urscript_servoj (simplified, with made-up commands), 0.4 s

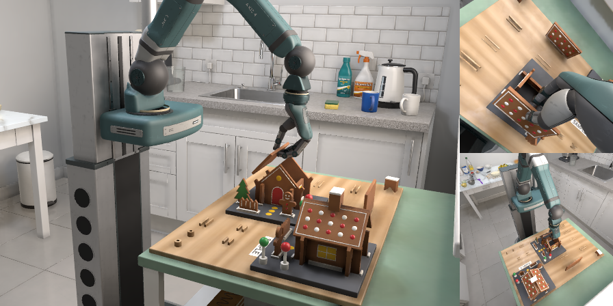R joints 1 25 110 47 -2, 473 10 162, -63 -2 -78, 77 2 -63, 2, tips 15 37 124, 21 54 126, 4 55 125. Torso joints 685. Base. Camera 886 -1111 489, -43 86 -28, 89 45 2
servoj([0.0101, 0.4393, 1.9144, 0.8253, -0.0373])
rq_move(249)
set_thumb([0.015, 0.037, 0.124])
set_index([0.021, 0.054, 0.126])
set_middle([0.004, 0.055, 0.125])
set_torso([0.685])
set_base([0.000, 0.000, 0.0000])

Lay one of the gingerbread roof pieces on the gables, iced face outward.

servoj([0.0093, 0.4470, 1.9153, 0.8140, -0.0358])
rq_move(255)
set_thumb([0.016, 0.049, 0.120])
set_index([0.020, 0.045, 0.122])
set_middle([0.004, 0.052, 0.123])
set_base([0.000, 0.000, 0.0003])
